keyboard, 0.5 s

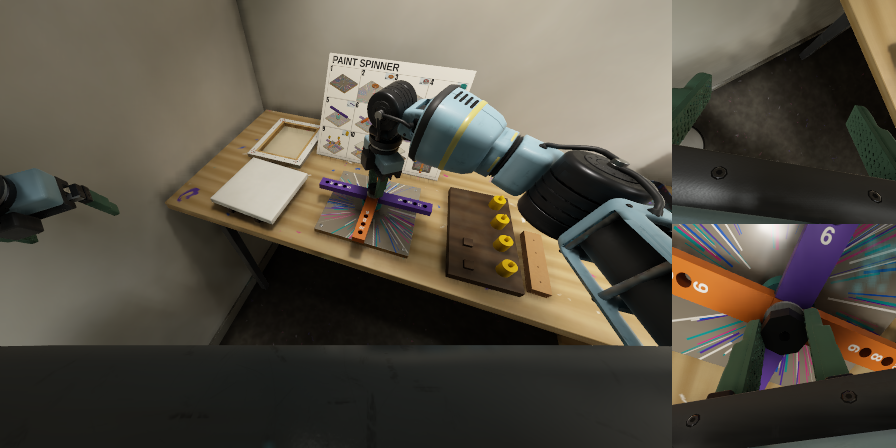R 103 414 432, 0 100 1, 30 1 -95, 33. L -461 313 241, -22 90 38, 86 0 51, 110. Base. Head 0 53. Camera 505, 0 80 60, 100 0 0

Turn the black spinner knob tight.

R> a1 s1 e36 x5
